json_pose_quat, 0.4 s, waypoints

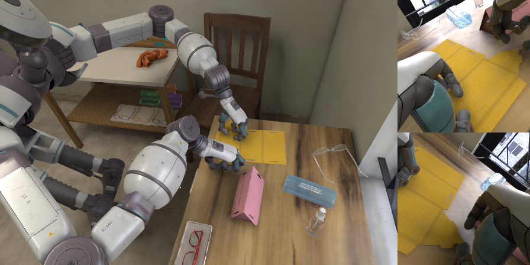R 747 -104 765, 6 0 -100, 99 -9 6, 14, tips 24 34 133, 26 82 135, 8 54 93. L 766 73 750, -16 -18 -97, -85 53 4, 13, tips 24 -34 133, 26 -81 134, 9 -54 93. Base. Camera 766 -667 1548, -12 69 -71, 99 8 -10
{"right": {"position": [0.747, -0.104, 0.765], "rotation": [0.021, 0.739, 0.673, 0.021], "gripper": 0.014, "thumb": [0.024, 0.034, 0.133], "index": [0.026, 0.082, 0.135], "middle": [0.008, 0.054, 0.093]}, "left": {"position": [0.766, 0.073, 0.750], "rotation": [0.115, 0.482, -0.868, 0.039], "gripper": 0.013, "thumb": [0.024, -0.034, 0.133], "index": [0.026, -0.081, 0.134], "middle": [0.009, -0.054, 0.093]}, "base": [0.000, 0.000, 0.000]}

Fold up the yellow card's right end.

{"right": {"position": [0.748, -0.104, 0.751], "rotation": [0.019, 0.741, 0.671, 0.015], "gripper": 0.016, "thumb": [0.024, 0.033, 0.133], "index": [0.025, 0.083, 0.135], "middle": [0.008, 0.055, 0.093]}, "left": {"position": [0.765, 0.073, 0.740], "rotation": [0.120, 0.478, -0.869, 0.031], "gripper": 0.020, "thumb": [0.023, -0.033, 0.134], "index": [0.024, -0.090, 0.140]}}
